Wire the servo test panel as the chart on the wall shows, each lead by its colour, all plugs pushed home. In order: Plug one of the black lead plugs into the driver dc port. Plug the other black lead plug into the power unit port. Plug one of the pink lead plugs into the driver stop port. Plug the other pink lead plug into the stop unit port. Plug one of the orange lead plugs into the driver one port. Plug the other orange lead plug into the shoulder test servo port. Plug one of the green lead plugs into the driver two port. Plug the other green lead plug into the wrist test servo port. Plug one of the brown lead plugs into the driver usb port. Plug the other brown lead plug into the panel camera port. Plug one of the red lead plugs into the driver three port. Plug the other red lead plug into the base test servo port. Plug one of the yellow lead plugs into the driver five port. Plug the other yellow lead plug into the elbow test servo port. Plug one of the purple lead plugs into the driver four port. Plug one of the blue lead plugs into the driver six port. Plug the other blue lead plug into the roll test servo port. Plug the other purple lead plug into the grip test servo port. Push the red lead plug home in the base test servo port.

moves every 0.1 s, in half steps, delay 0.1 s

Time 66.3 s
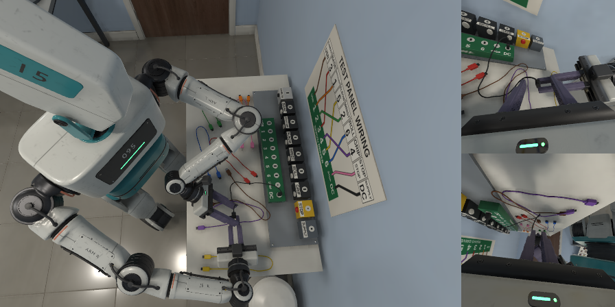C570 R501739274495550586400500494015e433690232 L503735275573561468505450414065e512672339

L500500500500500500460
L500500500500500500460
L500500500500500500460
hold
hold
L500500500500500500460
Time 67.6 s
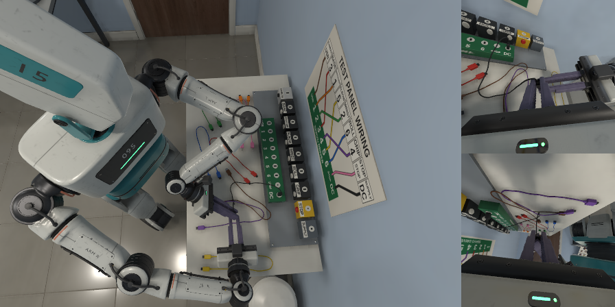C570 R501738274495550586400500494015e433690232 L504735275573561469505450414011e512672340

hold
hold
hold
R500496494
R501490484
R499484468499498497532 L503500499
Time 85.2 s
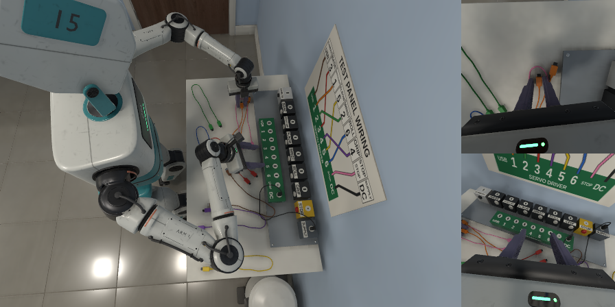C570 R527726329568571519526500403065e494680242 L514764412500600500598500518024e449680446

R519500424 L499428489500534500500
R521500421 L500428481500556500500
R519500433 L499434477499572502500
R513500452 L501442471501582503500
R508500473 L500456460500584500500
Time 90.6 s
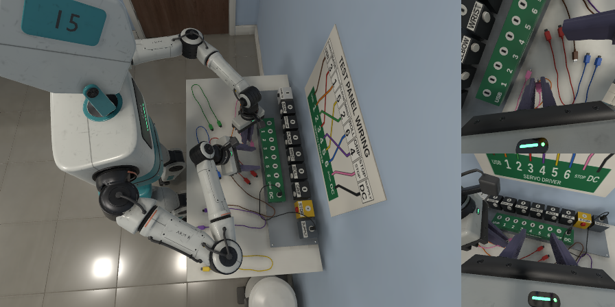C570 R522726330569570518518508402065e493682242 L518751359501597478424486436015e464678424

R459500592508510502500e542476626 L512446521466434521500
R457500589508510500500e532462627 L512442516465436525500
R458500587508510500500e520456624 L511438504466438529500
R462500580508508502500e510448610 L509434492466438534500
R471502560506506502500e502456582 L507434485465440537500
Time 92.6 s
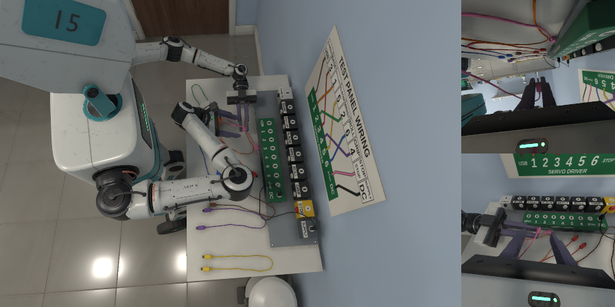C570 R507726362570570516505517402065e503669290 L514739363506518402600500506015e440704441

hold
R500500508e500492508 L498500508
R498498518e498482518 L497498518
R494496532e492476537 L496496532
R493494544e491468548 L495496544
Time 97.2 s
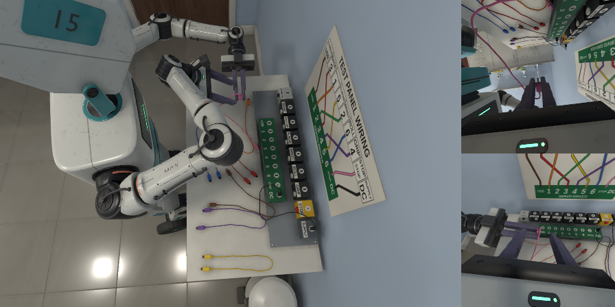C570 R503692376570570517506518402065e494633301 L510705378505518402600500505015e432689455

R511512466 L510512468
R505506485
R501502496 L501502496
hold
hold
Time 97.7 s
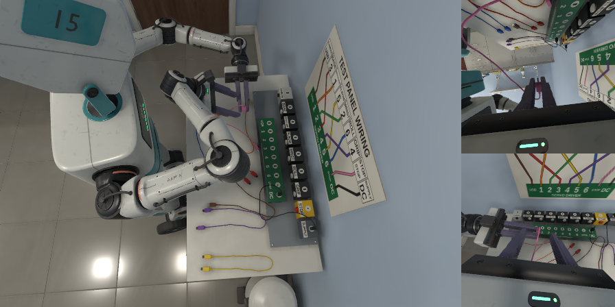C570 R506695368570570517506518402065e497634293 L512708370506518402600500506015e436691452

hold
hold
hold
hold
hold
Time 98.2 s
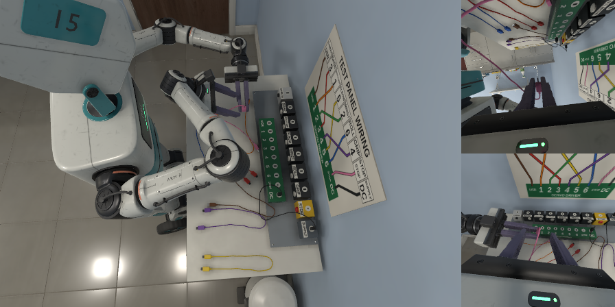C570 R506695368570570516505517402065e497634293 L512708369505518402600500506015e436691452

hold
R512512502
R524524505501500498500
R534532506
R536536507
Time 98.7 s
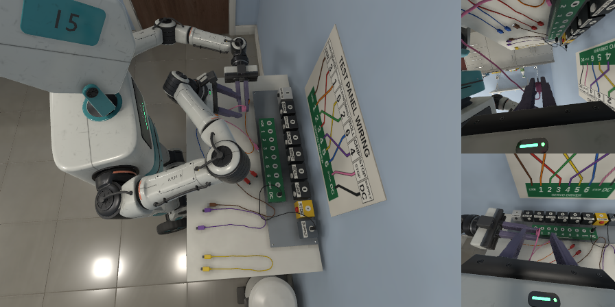C570 R508697368570569516505518402065e497636293 L512708369506518402600500506015e436691452

R527528506
R518518503
hold
hold
hold
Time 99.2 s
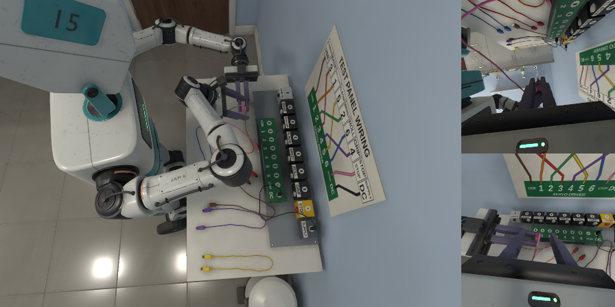C570 R515704370570569516505518402065e499640293 L512708369506518402600500506015e436691452

R500500500500500500460
R500500500500500500460
R500500500500500500460
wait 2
R500500500500500500460
R500500500500500500473
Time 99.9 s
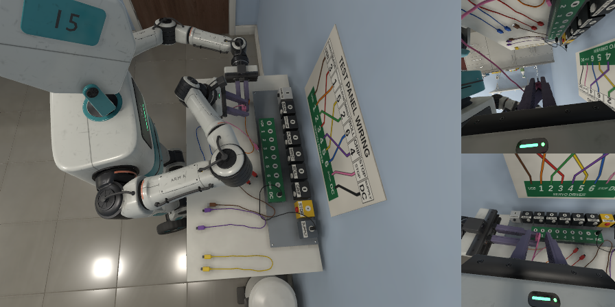C570 R515704370570569516506518402027e499640293 L512708369505518402600500506015e436691452

hold
hold
hold
L500500500500500500518
hold
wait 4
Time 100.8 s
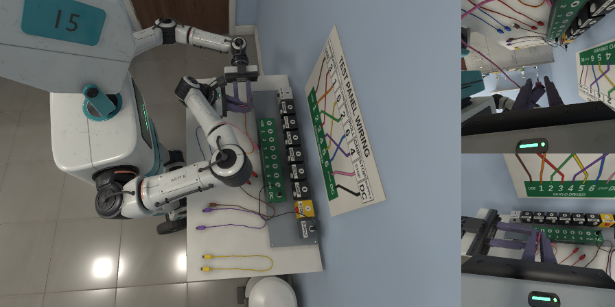C570 R515704370570569516506518402011e499640293 L512708369505518402600500505033e436691452

L500498506
L499496516
R501500498 L499494529
R502504492 L497492543
R507512477498500499500 L496492545
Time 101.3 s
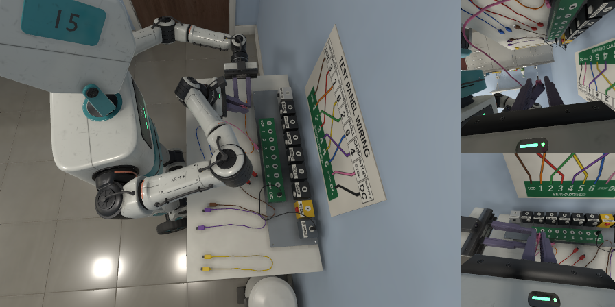C570 R515704369570569516506518402011e499640293 L512707374505518402600500505033e435691453

R511524457 L498494533
R518534436496500501500 L500498519
R521542419494500500500e508508433
R523546413494500500500 L499500502
R523544413494500500500
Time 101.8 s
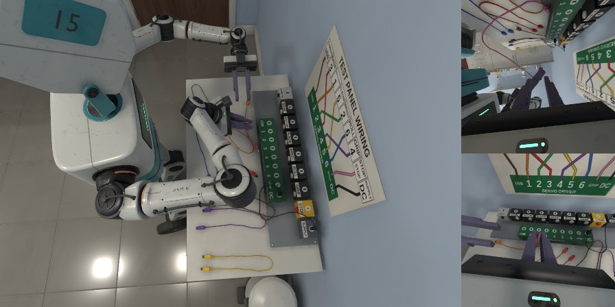C570 R519712353571569514506514401011e501642281 L512706380506518402600500506033e433689455

R523546413494500500500
R524546411494502500500e495518423
R524546411494502500500e489516421
R523546413494500500500e484518424
R523548413494500500500e480520424
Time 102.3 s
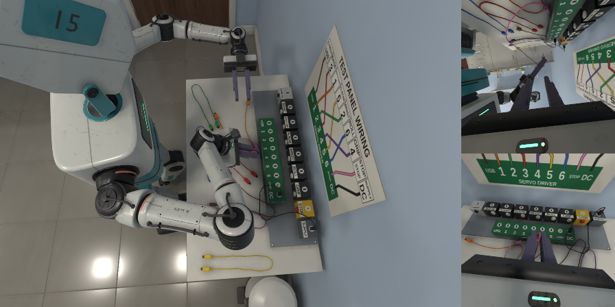C570 R526725329571570510506509401011e500648259 L512706381506518402600500506033e433689455

R523546413494500500500e474518423
R526546424494500500500
R531544442494500500500
R535546463494502500500e490538472
R537546482494502500500e500538492
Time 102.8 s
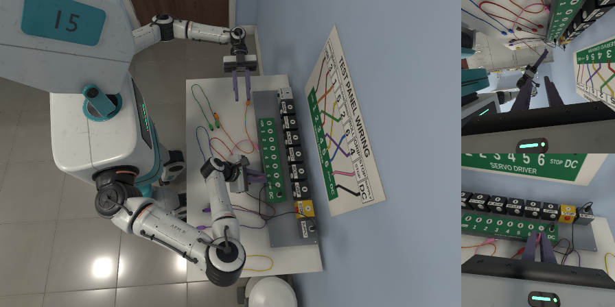C570 R533738310571571506506503400011e494653240 L512705381505518402600500506033e433689455

R535538496496500499500
R525524501
R513514500498500499500
hold
R502500501
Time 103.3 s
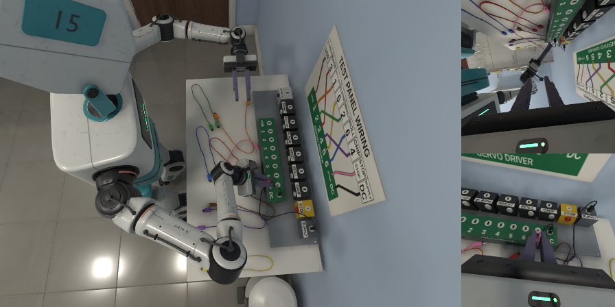C570 R540745308571570504505500400011e495660241 L512705381505518402600500506033e433689455

hold
hold
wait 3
R513500500 L504506495505502491500
R527502500 L507514490513506477500
R539504502 L512526483523512461500
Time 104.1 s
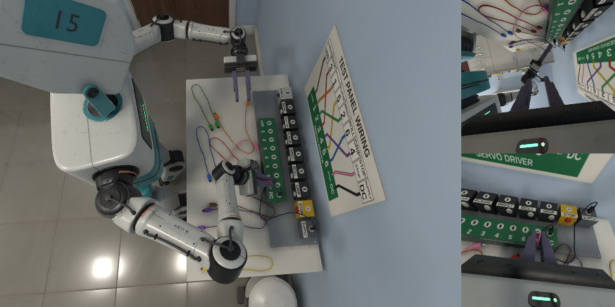C570 R542745308571570504505500400011e495660241 L512707380505520402600495504033e434689455

R543506503 L514536475531516447500
R535508501 L517540472536522440500
R523510501e504500508 L517540474536526440500
R510510501e504498508 L518540474537530440500
R504510501 L518542474537534442500
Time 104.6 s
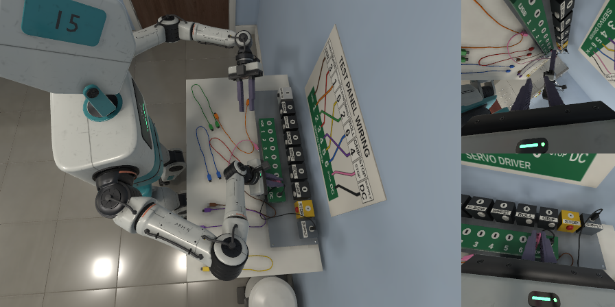C570 R551748309571570504505500400011e496660243 L516717373504547412583449477033e440687451

R500510500 L518540474536538444500
R500510500 L518540474538542447500
R500510500 L517538474536544451500
R500512500 L518538476535548454500
R500516500 L517538478536552457500
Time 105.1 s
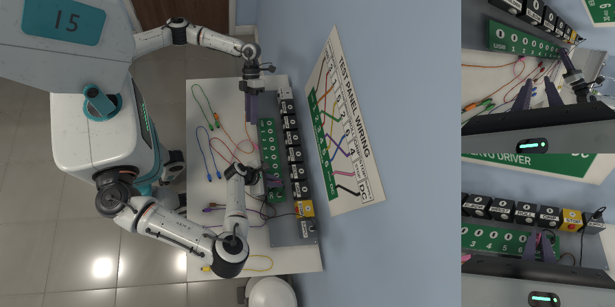C570 R551750309571570504505500400011e497662244 L521728366503573431532434432033e450683444

R498520499 L517538478538554459500
R498522499 L519538479537556463500
R498524499 L517538478535558469500
R498528499 L516540482534560473500
R498528499 L514540488535564475500
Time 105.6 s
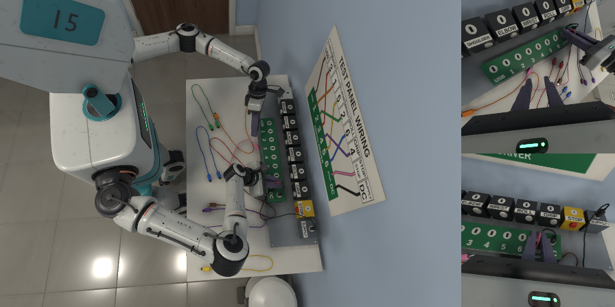C570 R551753309572569504505500400011e497664244 L526738360501591459468461414033e461678430

L511540491536566480500
L513540493534566484500
L512540495535566490500
L512534495531562493500
L509526497524548497500
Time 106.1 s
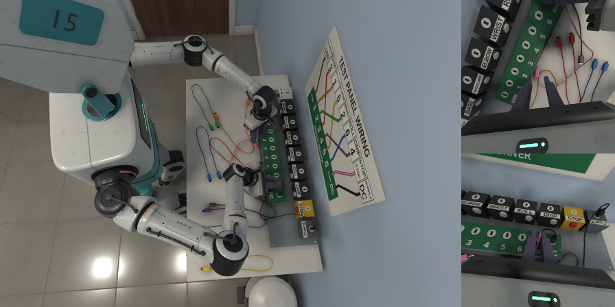C570 R551753309572569503505500400011e497665245 L528748358500600490417494444033e469675412

L507518498515530498500
L504510499509514499500
hold
hold
hold
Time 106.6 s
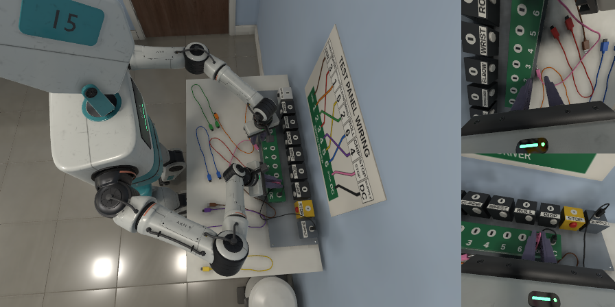C570 R551753309572569503505500400011e497665245 L529751357500600501408501461033e471674403

hold
hold
hold
L504504499
L504506499
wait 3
R498516499
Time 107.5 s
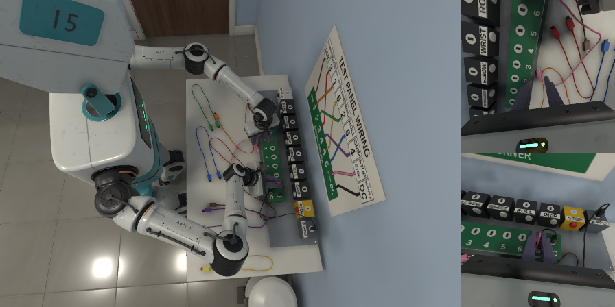C570 R551753309572569503505500400011e497665245 L529752357501600500408501461033e471675403

R498508499
R498504499
R498500499
Re503490505
hold
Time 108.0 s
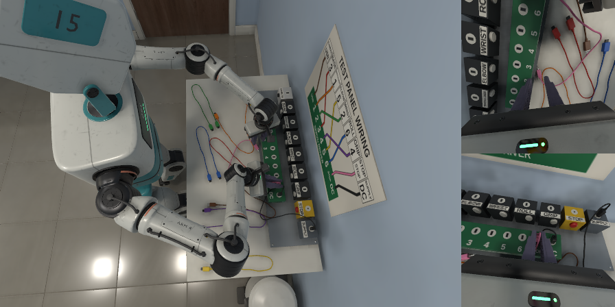C570 R551753309571570504505500400011e497664244 L530752357500600501408500461033e471675403

L500500500
hold
R498500499499500502514
R498500499499500502513
R498500499500500500500
hold
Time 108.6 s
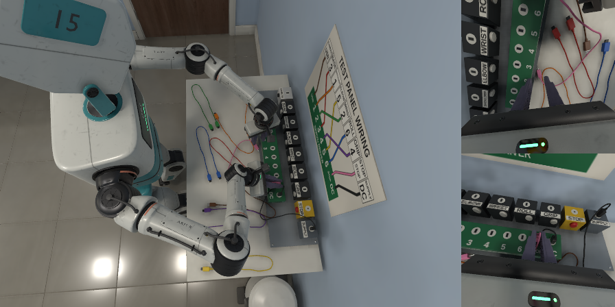C570 R551753309571571504506500400020e497663245 L530752357500600501408500461033e471674403

R500498500 L500502500501500498490
R494492500 L494510498505496489500
R485482500 L489518496510490480500
R475466499 L487530494512488474500
R465452498 L491540495510488476500
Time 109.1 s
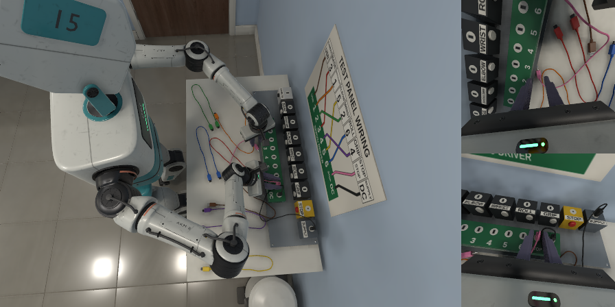C570 R548750309571570504506500400024e497662244 L528755357511599506411512457033e470675406

R457442497 L498546499505492485500
R458440500e489470482 L505544504
R467454498e492472491 L508534502
R478468497 L504520501
R490484499 L502508501
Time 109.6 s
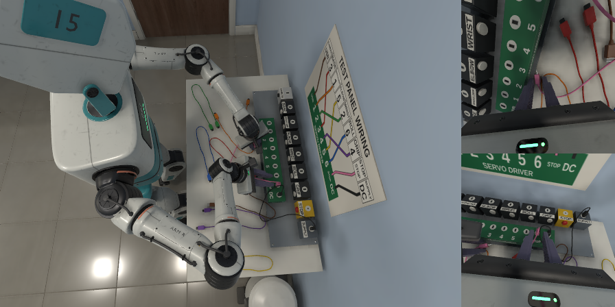C570 R538736308571570504506500400024e494656239 L528765357519598510414522454023e469679406

hold
hold
L500502500500500500477
R500500500
hold
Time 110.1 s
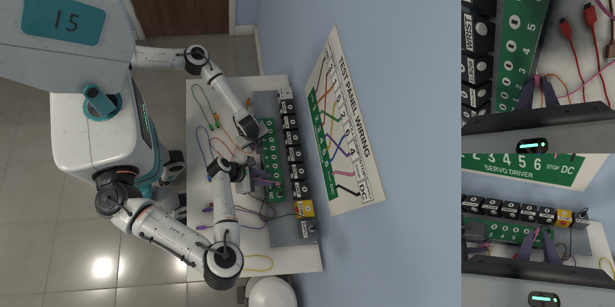C570 R537735308571570504505500400024e493654238 L529765357520598510414522454023e469680406

hold
hold
hold
L500502500501502503500
L496496501501508504500
L489492496500514508500
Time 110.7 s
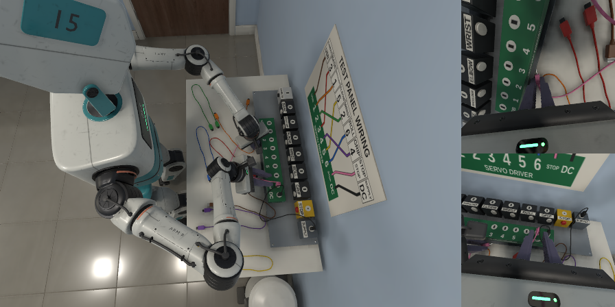C570 R537735308571570504505500400024e493654238 L529766357519598510414522454011e469680406

L487490488496522513500
L487490475495530517500
L490494463495534517500
L492498460495532517500
L493504462495528515500
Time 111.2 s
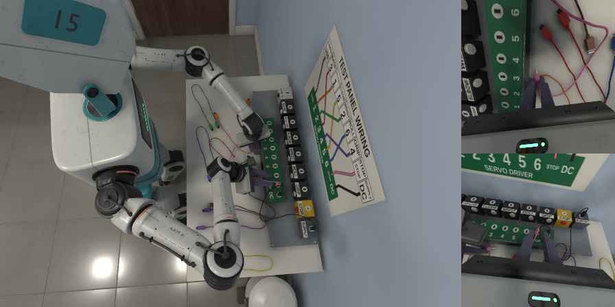C570 R537735308571570504505500400024e493654238 L526763352508600504404509475011e470679403

L494508471495522511500
L497510484496512505500
L502510494500504500514
hold
L500504500500500500500
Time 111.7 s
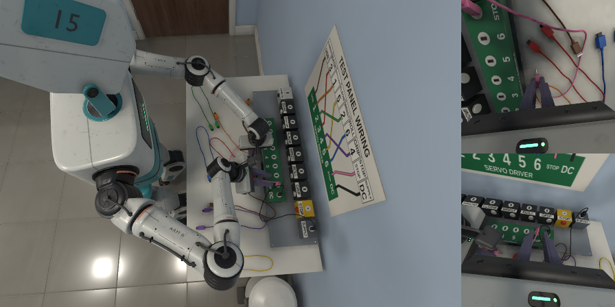C570 R537735308571570504505500400024e493654238 L524765346500600500400500491011e470681394

hold
hold
hold
hold
L500500494
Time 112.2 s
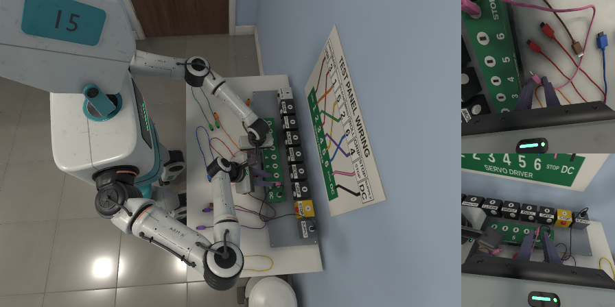C570 R537735308571570504505500400024e493654238 L524766346500600500400500491025e470681394

L502502488
L502504480
L501504475
L501502477
L502502486
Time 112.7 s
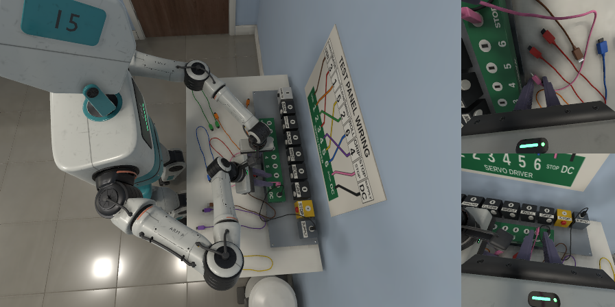C570 R537735308571570504505500400024e493654238 L525766342500600500400500491025e470682390

L502502492
hold
L500500500
hold
hold
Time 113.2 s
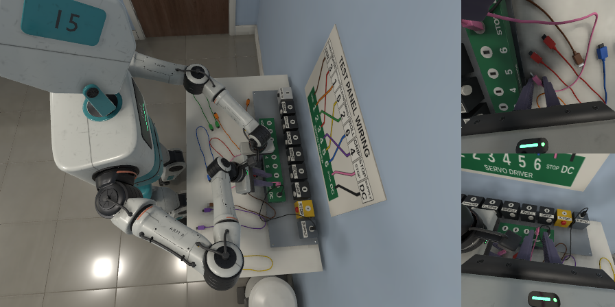C570 R537735308571570504505500400024e493654238 L525767339500600500400500491025e469682387

hold
hold
L498498499
hold
L499498502
hold
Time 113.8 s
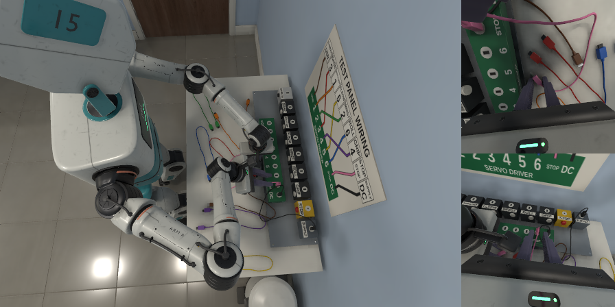C570 R537735308571570504505500400024e493654238 L525767339500600500400500491025e469682387

hold
hold
R502496486500498500540 L492500498
R503490470500492500540 L486500498
R505480445500486500540e434510408 L481498500
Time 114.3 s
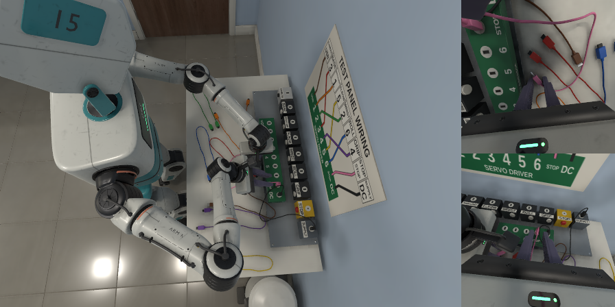C570 R538735307571570504506500400024e492654237 L524766339500600500400500491025e470682388

R507474425499482502540e402520386 L479494500500500500505
R507470416500480500538e380528387 L484482499500496500500
R508470421500480500500 L492470498500490500508
R507476437500486500500 L498466499500468500500
R504486459501490498500 L499468497499444502500
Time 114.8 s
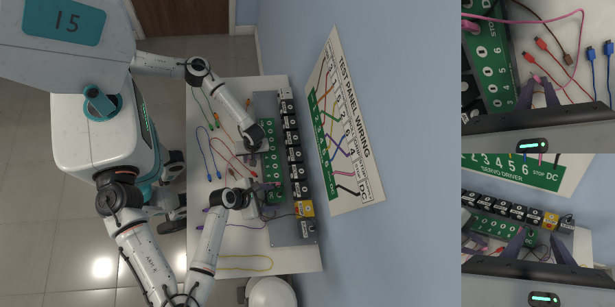C570 R539728288569571516522500402064e466659210 L520763339501600500401501487025e470680394

R504494480 L501470498499428502500
L501472498500426500500
R500500500 L500478500500438500500
L500484500500454500500
L501490498500474500500
